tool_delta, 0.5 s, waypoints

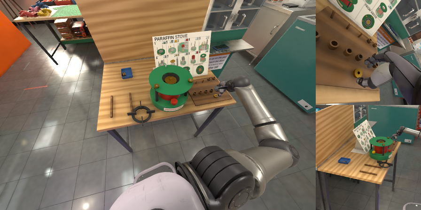R 393 519 458, 0 100 0, 24 0 97, 38, tips 13 14 104, 20 65 106, 6 65 105, -9 34 56. Base. Head -22 55. Camera 562, 0 82 57, 100 0 0

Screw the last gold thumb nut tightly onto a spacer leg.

R500500530500500500484t500507500i500490500m500491500r500500499 B500500500 E500500
